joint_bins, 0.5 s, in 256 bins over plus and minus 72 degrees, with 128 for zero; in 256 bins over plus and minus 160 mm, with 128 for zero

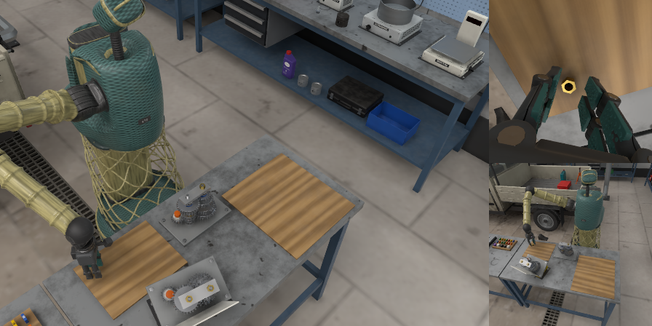R joints 146 55 15 105 -65 -61 -35, 679 -500 47, 0 0 -100, 86 -52 0, 36. Torso joints 573. Base. Camera 1598 -658 1455, -51 47 -72, 64 77 5

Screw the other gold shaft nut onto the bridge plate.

127 129 129 129 126 129 129 82 128 128 128 128
